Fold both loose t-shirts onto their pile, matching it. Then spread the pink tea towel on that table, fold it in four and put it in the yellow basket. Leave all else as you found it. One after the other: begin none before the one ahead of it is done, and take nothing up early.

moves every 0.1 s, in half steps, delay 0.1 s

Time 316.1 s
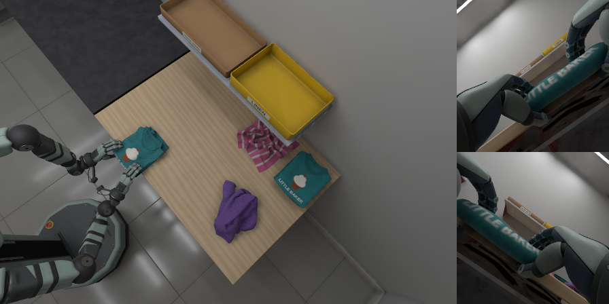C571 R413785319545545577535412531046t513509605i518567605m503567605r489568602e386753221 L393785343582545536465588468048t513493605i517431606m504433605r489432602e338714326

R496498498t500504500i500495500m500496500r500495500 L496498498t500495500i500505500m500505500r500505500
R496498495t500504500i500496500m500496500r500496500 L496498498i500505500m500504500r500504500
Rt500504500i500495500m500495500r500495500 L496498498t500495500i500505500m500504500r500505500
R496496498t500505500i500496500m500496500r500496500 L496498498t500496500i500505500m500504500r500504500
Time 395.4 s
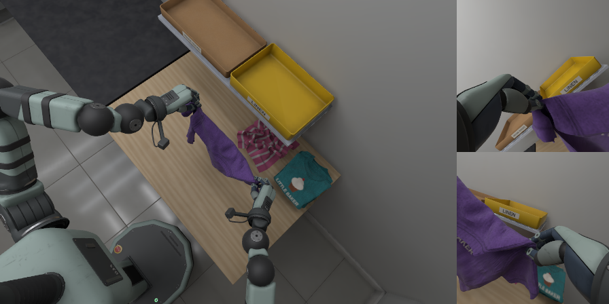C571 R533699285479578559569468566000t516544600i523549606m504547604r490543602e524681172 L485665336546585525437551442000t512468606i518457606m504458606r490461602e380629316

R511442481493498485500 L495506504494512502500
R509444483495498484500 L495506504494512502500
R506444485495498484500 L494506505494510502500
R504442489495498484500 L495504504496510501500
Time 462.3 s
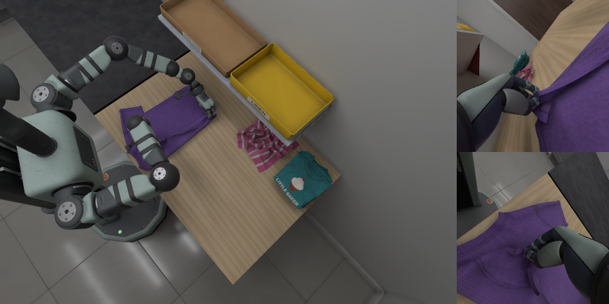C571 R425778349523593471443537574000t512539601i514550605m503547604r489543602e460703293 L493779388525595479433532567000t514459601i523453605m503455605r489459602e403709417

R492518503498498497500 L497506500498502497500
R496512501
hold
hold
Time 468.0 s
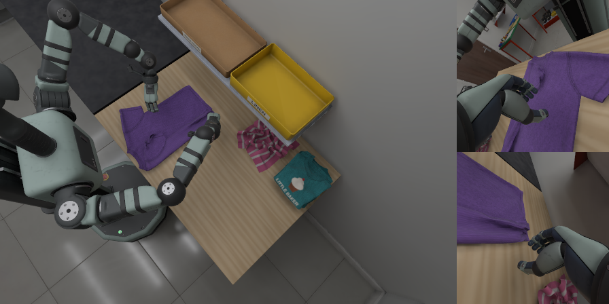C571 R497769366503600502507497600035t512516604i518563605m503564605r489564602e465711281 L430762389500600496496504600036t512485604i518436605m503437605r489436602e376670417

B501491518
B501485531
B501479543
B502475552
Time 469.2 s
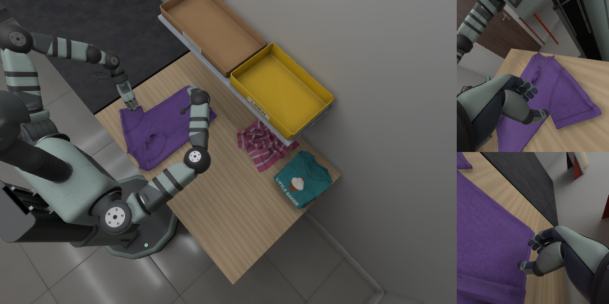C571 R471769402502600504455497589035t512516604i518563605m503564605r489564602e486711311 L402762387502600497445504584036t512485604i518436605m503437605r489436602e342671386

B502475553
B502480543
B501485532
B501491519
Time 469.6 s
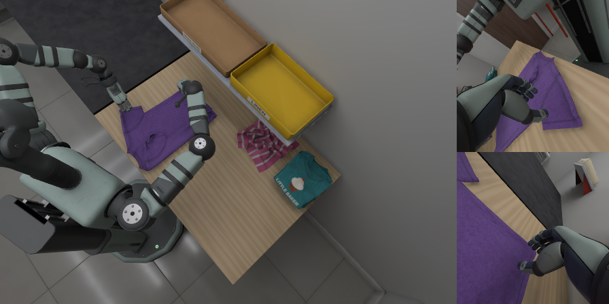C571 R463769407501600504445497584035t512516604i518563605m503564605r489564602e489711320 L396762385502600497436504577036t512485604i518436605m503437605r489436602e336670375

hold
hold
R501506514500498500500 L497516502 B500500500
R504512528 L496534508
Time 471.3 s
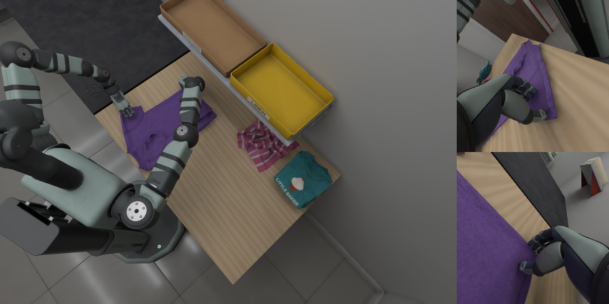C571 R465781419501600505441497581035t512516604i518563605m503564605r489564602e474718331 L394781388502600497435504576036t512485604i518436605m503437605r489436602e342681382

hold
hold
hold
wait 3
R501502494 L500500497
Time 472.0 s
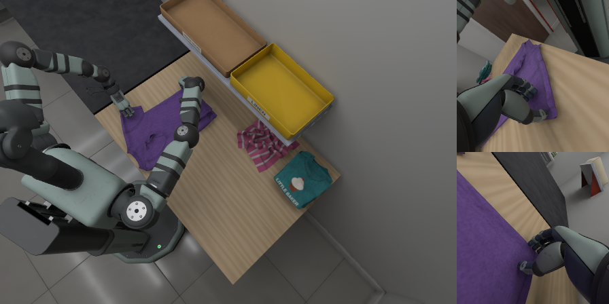C571 R465781419501600505441497581035t512516604i518563605m503564605r489564602e474718331 L394781388502600497435504576036t512485604i518436605m503437605r489436602e342681382

R501504494 L500504497
R499506496 L502504499
R499506496 L502504499
R499506496 L500504497
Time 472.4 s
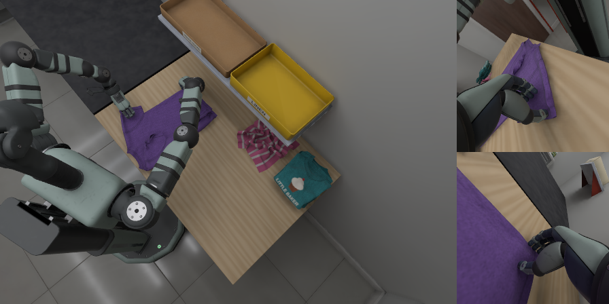C571 R464783419501600505441496581035t512515604i518563605m503564605r489564602e474718331 L394782388502600497435504576036t512485604i518436605m503437605r489436602e342681382

R501504494 L500504497
R501506494 L500504497
Rt501500500 L500504497
L500506497
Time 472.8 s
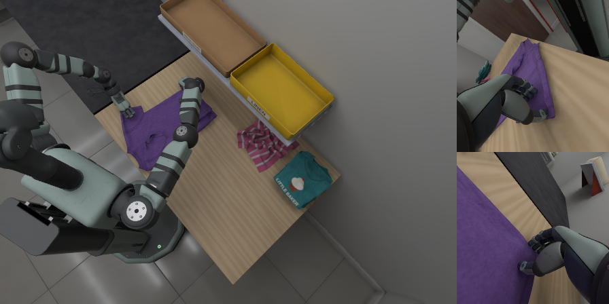C571 R464783419501600505441496581035t512515604i518563605m503564605r489564602e473719332 L394783388502600498435503576037t512486604i518436605m503437605r489436602e343682383

Lt501499500
R501508494
L499504498
Rt501499501
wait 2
Rt502498500 Lt501498500
Rt501501500i500498500m500498500r500498500 Li500502500m500502500r500502500
R502508493t501505500m500499500r500495500 L500504497t501495500m500501500r500505500
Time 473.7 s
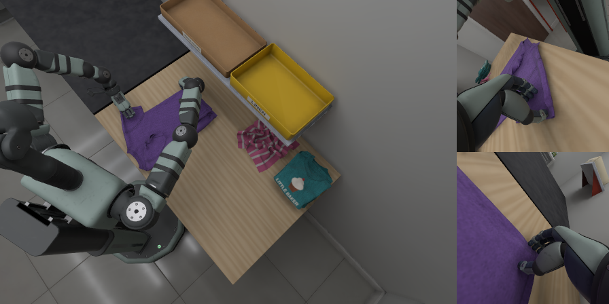C571 R464783419501600505441497581035t512516604i518563605m503564605r489564602e473719332 L394783388502600498435503576036t512485604i518436605m503437605r489436602e343682383

Rt501512498i500494499m500497499r500494500 L502504496t501486498i500507499m500504499r500506500
R504506492t502522495i500489498m500494499 L503504495t502475493i499513497m500507498
R504506492t503528490i500485496m500491498r500497500 L503502495t503471490i499516496m500509498r500504500
R504504492t503522491i499487496m500492498r500496500 L502502496i499513496m500508498r500504500
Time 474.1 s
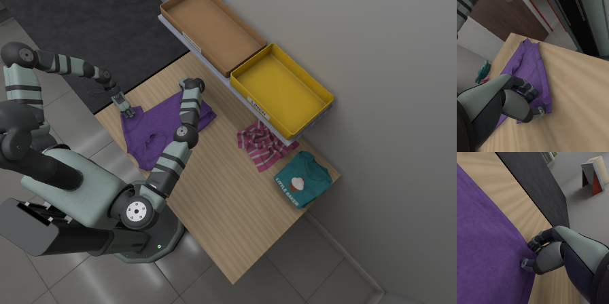C571 R465783418501600505441497581013t513531602i518554604m503559604r489558602e475719331 L395783387502600498435503576011t513468601i517446603m503443604r489442602e343682383

R503502490t502512496m500494499r500495500 L501500494t501490497i500508498m500506499r500505500
R503502490t501506499i500493499r500495500 L502500493t501494499m500505500r500505500
R503504490t501506498m500496500r500496500 L502502493i500508498r500505500
R504506492t501505498i500491498r500496500 Lt500496499i500508498r500504500
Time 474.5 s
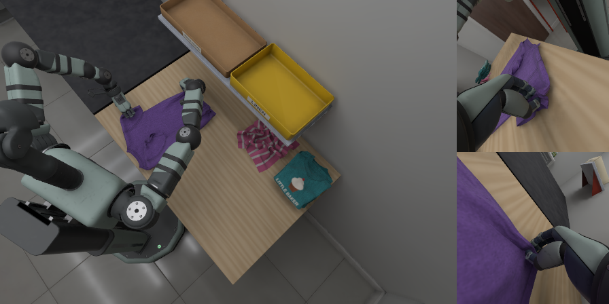C571 R465784418501600505441496581001t514539600i517552604m503553603r489553602e476719330 L395783387502600497435504576000t514461599i517449604m503450603r489448602e343682383

R505506491m500496500r500496500 L502504496m501502500r500504500
R504508489t500505498 L503504495t500496499i500508498
R505508491t501509496i499490497m500495499 Lt501492497i500509497m500503499
R505508491t502514494i499487496m501494498 L502504493t501488494i499512496m500505498r500501500
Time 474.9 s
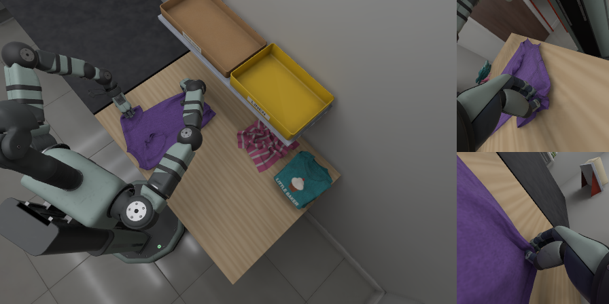C571 R466784417501600506441496581000t514538600i517551604m503551604r489549602e478719329 L395783386503600497435504576000t514462600i518450604m504451603r489452603e343682383

R507508489t502516493i500486495r500499500 Lt502485493i499513495r500501500
R507508489t502517491i500484494m501494497 L503506495t502484492i499514495m500505498
R506508488t502518490m500493497r500498500 L503504495t502483491i500515494m500505498r500501500
R504508489i499483493 L503504495m500506498r500502500
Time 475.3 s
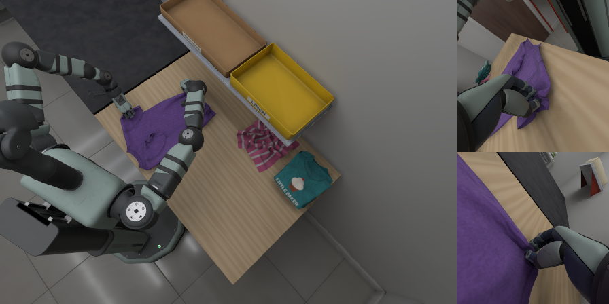C571 R466783416501600506441496581000t514539601i518551605m504550604r489547602e479719328 L396783386503600497435504576000t514462600i517450604m503452603r489453602e344682383

R505508491 Lt502482491i500516494
Rm500493497 Lt502482491
Li498516494m501506498
R502506493 Lt502481490r500501500
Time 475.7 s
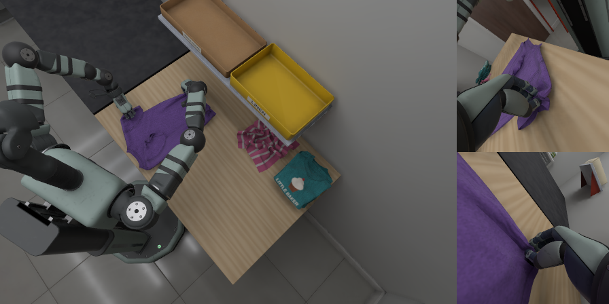C571 R467783416501600506441496581000t514539601i519551605m503549604r489546602e480719328 L396783385503600497435504576000t514462601i519451605m503453604r489455602e344682383

Rr500499500 Li497516493m501507497
R502508493 L500504497m500507497r500502500
Li499517493
hold
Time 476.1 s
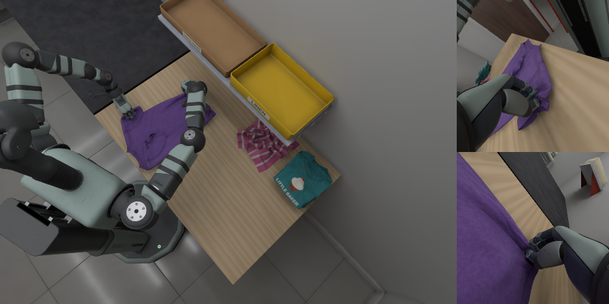C571 R467783415501600506441496581000t514539601i519551605m503549604r489546602e480719328 L396783385503600497435504576000t513462601i518451605m503453604r489456603e344682383

Lt504480490
Lt503480489m501508496
Lr500501500
hold
Lt502480489i493514494
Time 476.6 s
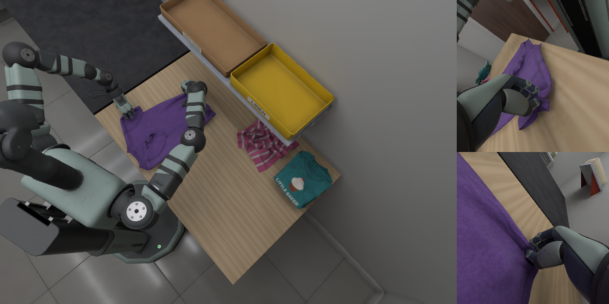C571 R467783415501600506441496581000t514539600i519551605m503549604r489545602e480719328 L396783385503600497435504576000t514461601i523454604m504453604r489457603e344682383

hold
Li495515493
Li499517492m500509496
hold
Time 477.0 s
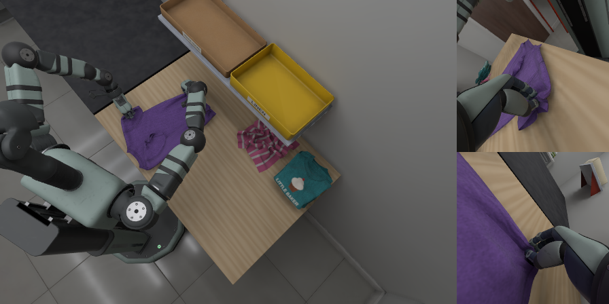C571 R467783415501600506441496581000t514539600i519551605m503549604r489545602e480719328 L396783385502600497435504576000t510461601i516452605m503452605r489457603e344682383

hold
Lt505480489i496515493
hold
hold
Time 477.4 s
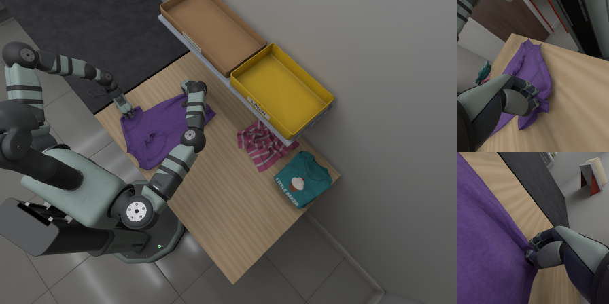C571 R467783415501600506441496581000t514539600i519551605m503549604r489545602e480719328 L396783385503600497435504576000t512461601i523455604m503453605r489458603e344682383

Li494513494m501509496
Lr500501500
hold
Lt504479489i493511495
hold
Li493512494
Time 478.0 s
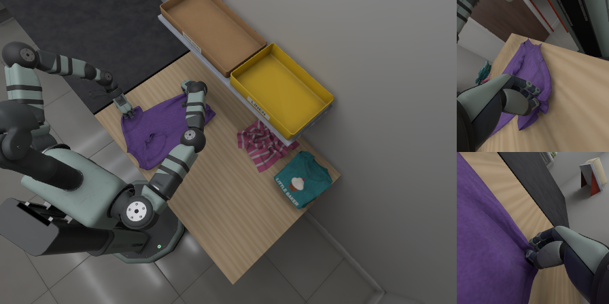C571 R467783415501600506441496581000t514539600i519551605m503549604r489545602e480719328 L396783385503600497435504576000t512460601i521455605m503452605r489458603e344682383

Li495514493m501510496
Li497515493r500501499
Li500517492
Lm501512495
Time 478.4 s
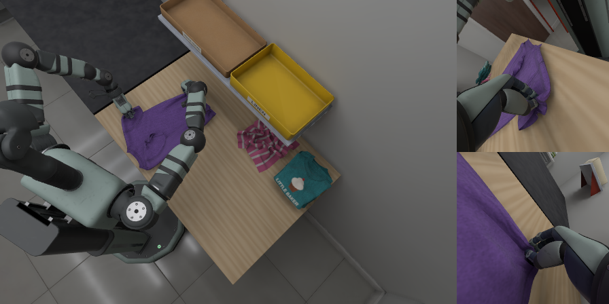C571 R467783415501600506441496581000t514539600i519551605m503549604r489545602e480719328 L396783385503600497435504576000t509460601i516454605m503451606r489459602e344682383

Lt507479488
hold
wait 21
R501504494 L500496497501500502500
R502502493500498500500 L503486495502500503500
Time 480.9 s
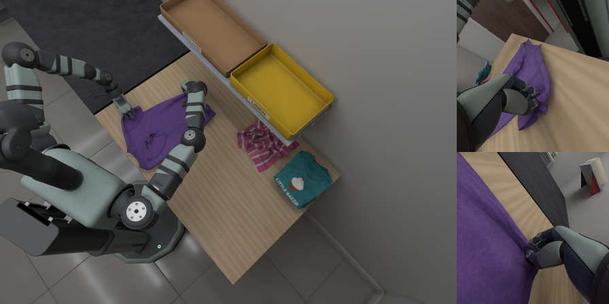C571 R467783415501600506441496581000t514539600i519551605m503549604r489545602e480718328 L396783385502600497435504576000t510460601i519454605m502452606r489459602e344681383

R502498493501498502500 L508476491504500505500
R504494492502500503500 L512468486505498503500
R504490492504500505500 L515466483505498503500
R502488493505498503500 L513466482504498505500
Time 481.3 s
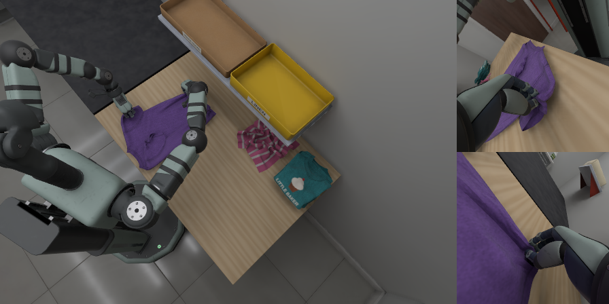C571 R468782415498600507441493580000t514539600i519551605m503549604r489545602e483718326 L398777383500600500435500576000t510460601i519454605m502452606r489459602e344676379

R501486494505498503500 L515464480505498506500
R501486494505498503500 L518464478507500505500
R502486493505498503500 L523464474507500505500
R504488492505498503500 L525466470507498505500
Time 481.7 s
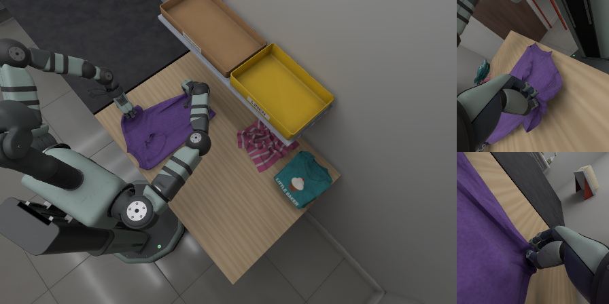C571 R468780414496599511440489579000t514539600i519551605m503549604r489545602e486718324 L402769379496600504434494575000t510460601i519454605m502452606r489459602e346669375

R505488493504498505500 L528468468507498505500
R505490493504498505500 L529472466505498506500
R505490493505500503500 L531476465504498505500
R504492492507498505500 L534480463507498505500
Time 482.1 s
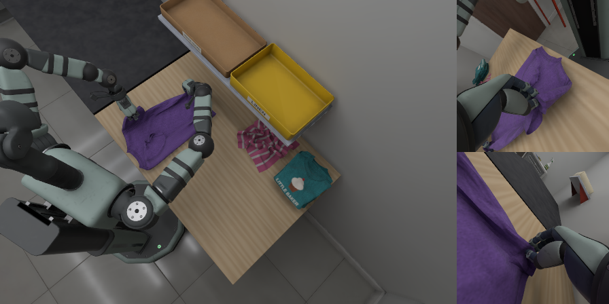C571 R469778414493599514439484578000t514539600i519551605m503549604r489545602e489718322 L409763372491599508433488574000t510460601i519454605m502452606r489459602e350664370

R503494490507498505500 L534484460507498505500
R504494492505498503500 L535488457507498505500
R505496493505498503500 L536494459507498505500
R504496492507498505500 L536500459507498505500
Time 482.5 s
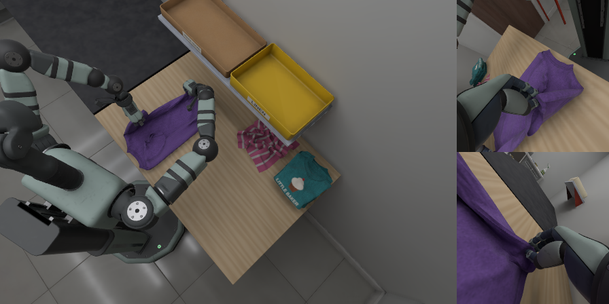C571 R470777413490598518439480576000t514539600i519551605m503549604r489545602e492719319 L415761365487598513433482572000t510460601i519454605m502452606r489459602e358661366

R504500492505498506500 L534508460507498505500
R504500492504498505500 L533512461507498505500
R502502493505498503500 L531516462505498503500
R502502493505498503500 L528518465504498505500
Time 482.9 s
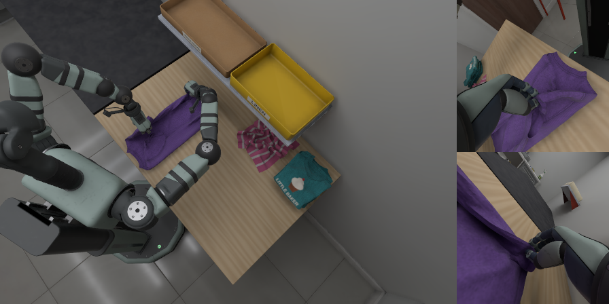C571 R471777411486597522438474574000t514540600i519551605m503549604r489545602e494721317 L424763356483597518433475570000t510460601i519454605m502452606r489459602e368660362

R502502493505498503500 L526522469505498506500e547514495
R502504493505500503500 L524524473507498505500
R502506496505500503500 L520528474505498503500
R502504496504498505500 L519528475505498503500
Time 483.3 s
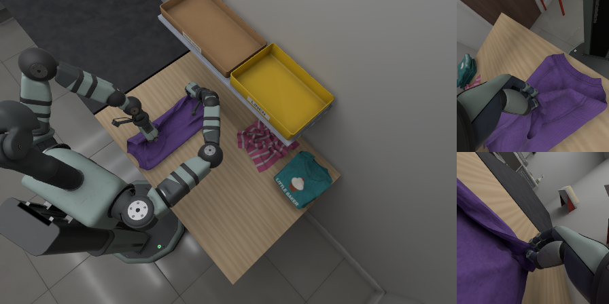C571 R472778411483595526439469573000t514540600i519551605m503549604r489545602e496723314 L430769350478595521433469567000t510460601i519454605m502452606r489459602e378663360

R501504494504498505500 L515528480505498503500
R499506496505498503500 L512526483505500503500
R499506496 L510526484505500503500
R499504496502500503500 L508524488
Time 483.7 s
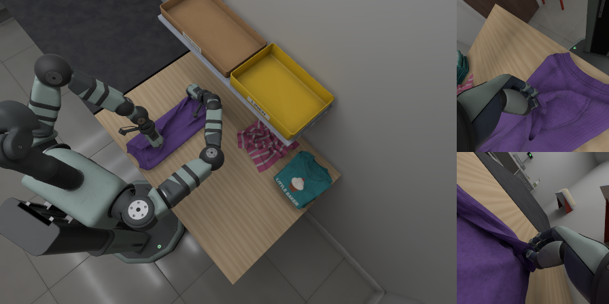C571 R472779410480594528438466571000t514540600i519551605m503549604r489545602e497725313 L433775347475594525433465566000t510460601i519454605m502452606r489459602e386666357

R499502496502500503500 L505522491502498503500
R499502498504500502500 L504520492502498503500
hold
L499502498
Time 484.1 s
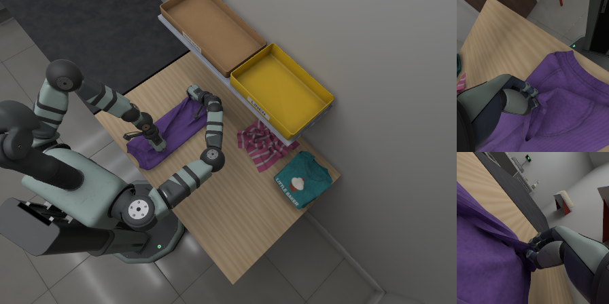C571 R472780410478593530439463570000t514540600i519551605m503549604r489545602e497727312 L434779345473593526433462564000t510460601i519454605m502452606r489459602e390669356

R496498498
hold
hold
hold
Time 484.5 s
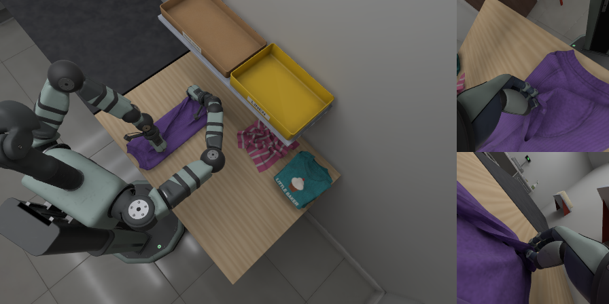C571 R472780410478593530439463570000t514540600i519551605m503549604r489545602e497727312 L434779345473593526433462564000t510460601i519454605m502452606r489459602e390669357

R497498500 L497500500
R496498501 L496500501
hold
hold
hold
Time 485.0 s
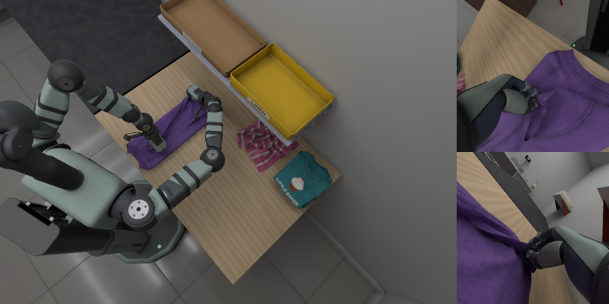C571 R472780410478593530439463570000t514540600i519551605m503549604r489545602e497726313 L434779346473593526433462564000t510460601i519454605m502452606r489459602e390669357

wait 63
R499498498
R500498497t502517492i497484494 L499498498t506485492i498513494m502510495r500499501
R501498494t501511496i498487496m501495499r500501500 Lt504498499i498504498m501504498r500494501
R502498493t500497501i499495498m501500500r500505500 L499496496t503508503i498499500m501501499r500493500
R504496492t500486504i500502500m500504501r500507500 L501496494t503513503i499494500m500497499
R505496491t499488504i499500500m500502501r500504500 L501496494t504511503i499497500m501500499r500497500
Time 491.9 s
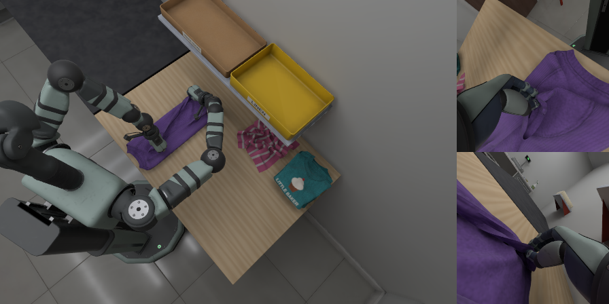C571 R473780409478593530439463570003t513535602i518550605m504550605r489550602e498726312 L434779345473593526433462564002t511467604i518452605m503452605r489453602e390668356

R505496491t499486503i500504501m500504501r500505500 L503494495t502509501i499495500m500496500r500495500
R505496491t500495500i500501500m500501500r500502500 L503494495t500503500i500498500m500498500r500496500
R504496489t500495500i500504500m500504500r500505500 L504494492t499503500i500496500m500495500r500494500
R504496489t500501500i500500499m500500499r500501500 L504494492t499500500i500499500m500498500r500497500
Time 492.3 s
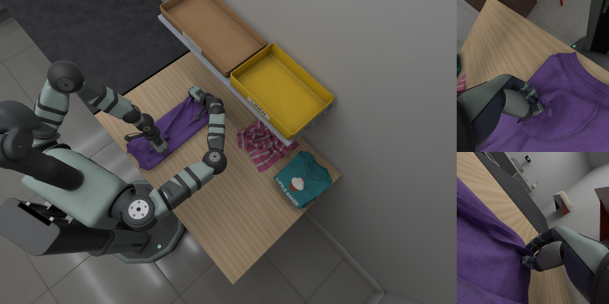C571 R475779407478593530439463570017t513524605i517553605m503554605r489554602e500726310 L435778344473593526433462564014t513474605i518448605m503448605r489448602e391668355

R508494488t500498500i500503500m500503500r500503500 L504492492t500504500i500496500m500496500r500495500
R509490485499500498500t500495500i500506500m500506500r500505500 L503484495498498497500t500507500i500493500m500494500r500493500
R508470478495504497500t500491499i500509500m500509500r500509500e514486486 L502458496491492489500t500510500i500490500m500491500r500491500
R506452469492508493500t500493500i500507500 L497436500485484481500r500493500
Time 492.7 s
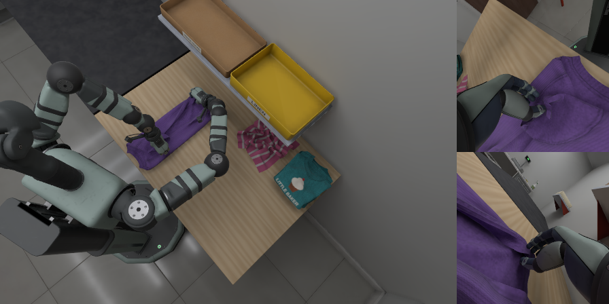C571 R477777404480594529440465572028t513519605i517560605m503560605r489560602e502724307 L437773343475594523430467564028t512481605i517441605m503441605r489440602e387666356

R505450461492512493500 L492442503484476480500
R504456453489516496500 L489458509485472484500m500498500
R503468446486518496500 L483474521488470489500
R501474440485520497500 L475484533493466491500
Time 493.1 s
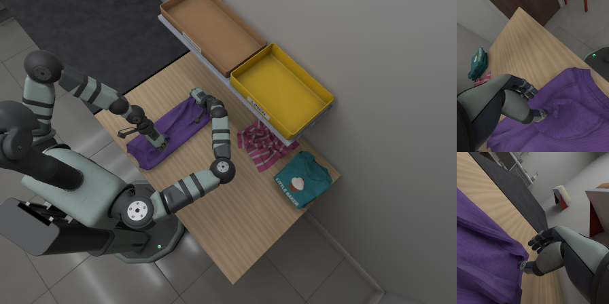C571 R479768394486596523447473580036t512515605i517563605m503563605r489564602e508718297 L435764344485598509416482551036t512485605i517437605m503437605r489436602e373662362

R496478434486522498500 L465488543493464491500
R491482433486522498500 L459490548491466492500
R487488439486522498500e514496463 L462494545492466493500
R485492446486522498500 L467498542494466492500
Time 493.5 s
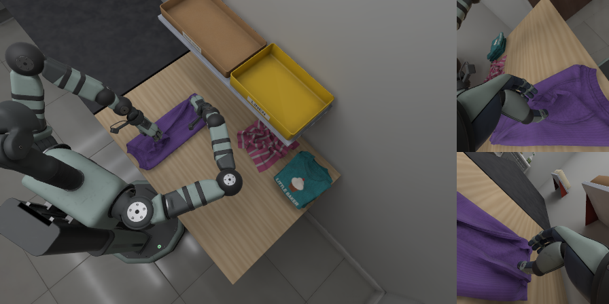C571 R478764382490598516459482589036t512515605i517563605m503563605r489564602e512715287 L429762352489599500406490531036t512485605i517437605m503436605r489436602e360662367

R483496450490522500500 L473500540495464494500
R482498455492522503500 L477500536497464492500
R480500455492522503500 L479504535498464491500
R479500458494520502500 L482506535498466494500
